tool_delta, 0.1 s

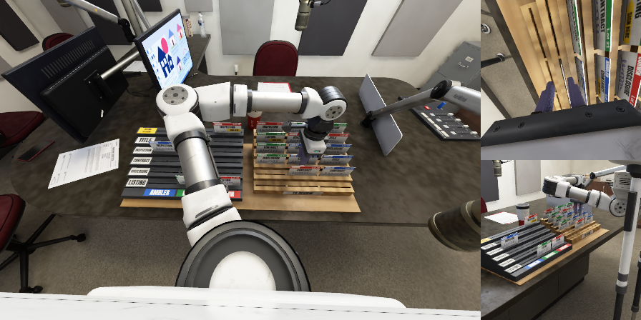R 223 457 359, 0 100 0, 2 0 100, 26. Base. Head 2 52. Camera 633, 0 79 61, 100 0 0

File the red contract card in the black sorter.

R469504517500499500500 B500500500
